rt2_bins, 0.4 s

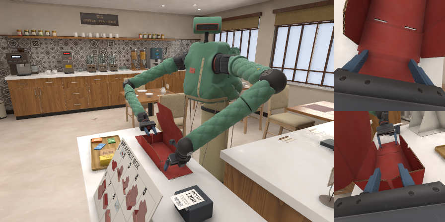R 610 32 935, 25 93 -25, 97 -26 2, 43. L 693 351 868, -14 -53 -83, -97 26 0, 100. Base. Camera 1375 1091 1499, -62 -73 -29, -76 65 0

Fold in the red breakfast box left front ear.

0 126 130 125 130 140 128 170 128 128 128 128 128 128 23 128 128 128
